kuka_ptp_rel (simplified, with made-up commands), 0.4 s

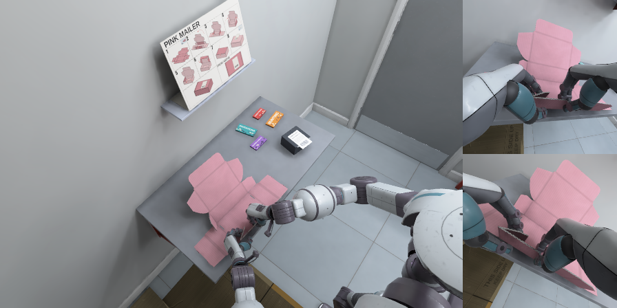R joints 43 27 -55 117 12 -92 60, 583 -5 901, -2 1 -100, 100 -1 -2, 0, tips 23 46 153, 32 65 154, 6 64 153. L joints 22 46 -36 117 38 -37 68, 583 83 903, 6 -74 -67, -100 -8 0, 31, tips 22 -35 152, 30 -87 154, 6 -87 154. Torso joints 550. Base. Camera 265 448 2212, 41 -42 -81, -76 -64 -5

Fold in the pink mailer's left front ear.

L: PTP_REL {A1 -0.54, A2 -0.13, A3 0.20, A4 0.59, A5 -0.67, A6 -0.28, A7 0.39}
L: GRIP(17.7)
L: SET_thumb({thumb_x 0.2, thumb_y -6.0, thumb_z -1.2})
L: SET_index({index_x -0.1, index_y 5.4, index_z -1.1})
L: SET_middle({middle_x 0.0, middle_y 4.1, middle_z -0.8})
